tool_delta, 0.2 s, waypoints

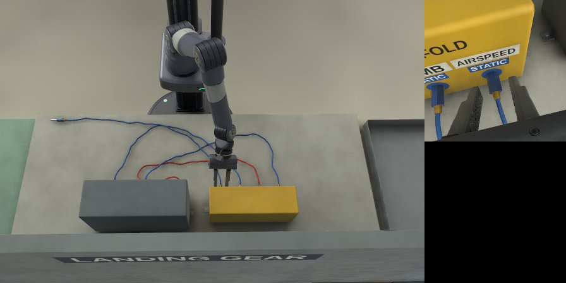R 51 1485 522, -6 69 -73, -100 -9 -1, 36. Base. Camera 1547, 1 90 43, 100 -1 0

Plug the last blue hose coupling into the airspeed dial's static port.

R498524465498498501500
